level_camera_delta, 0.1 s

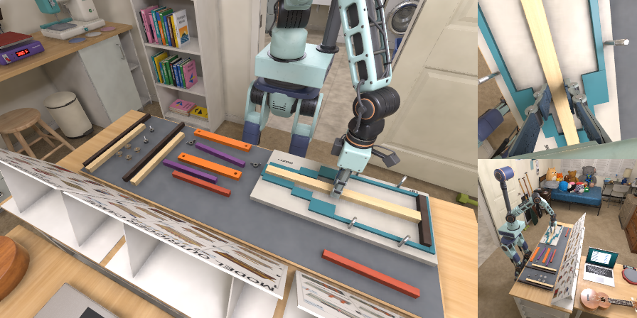R 285 550 431, 0 100 0, -42 0 -91, 27. Base. Camera 610, -1 71 71, 100 1 0

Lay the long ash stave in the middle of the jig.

R500501500500500500515 B500500500
